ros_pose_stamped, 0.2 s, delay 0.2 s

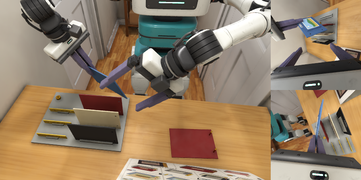R 434 -280 234, -15 28 -95, 80 -53 -29, 6. L 568 -147 264, 0 -72 -70, 0 70 -72, 128. Base. Camera 902 -75 686, -65 -7 -76, -8 100 -2
right_pose: {position: {x: 0.4344, y: -0.2800, z: 0.2337}, orientation: {x: -0.875, y: -0.456, z: 0.003, w: 0.164}}
right_gripper: {position: 0.0062}
left_pose: {position: {x: 0.5680, y: -0.1472, z: 0.2642}, orientation: {x: 0.002, y: -0.921, z: 0.390, w: 0.001}}
left_gripper: {position: 0.1280}
base: {forward: 0.0000, left: 0.0000, turn_left: 0.000}

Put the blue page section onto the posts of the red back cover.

right_pose: {position: {x: 0.4602, y: -0.2595, z: 0.2295}, orientation: {x: -0.928, y: -0.252, z: 0.001, w: 0.273}}
right_gripper: {position: 0.0003}
left_pose: {position: {x: 0.5680, y: -0.1580, z: 0.2540}, orientation: {x: 0.002, y: -0.921, z: 0.390, w: 0.000}}
base: {forward: -0.0001, left: 0.0001, turn_left: 0.000}
